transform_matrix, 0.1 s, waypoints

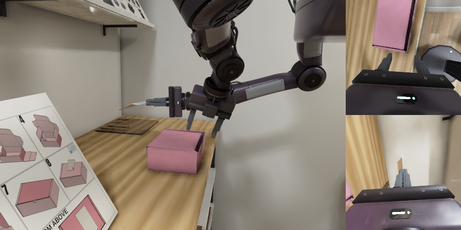R 568 -284 979, 98 19 -5, 5 -2 100, 0. L 351 -64 947, 28 -39 -88, -96 -8 -27, 61. Base. Camera 285 662 1137, 20 -96 -20, -98 -20 2
right matrix: -0.189 0.050 0.981 0.568 0.982 -0.016 0.191 -0.284 0.026 0.999 -0.046 0.979; gripper: 0.000
left matrix: -0.031 -0.959 0.281 0.351 -0.916 -0.085 -0.391 -0.064 0.399 -0.270 -0.877 0.947; gripper: 0.061
base: 0.000 0.000 0.000

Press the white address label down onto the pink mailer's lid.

right matrix: -0.330 0.029 0.944 0.503 0.944 -0.014 0.330 -0.258 0.023 0.999 -0.023 0.979
left matrix: 0.277 -0.926 0.254 0.379 -0.849 -0.360 -0.387 -0.082 0.450 -0.109 -0.886 0.947; gripper: 0.007
base: 0.000 0.000 -0.001
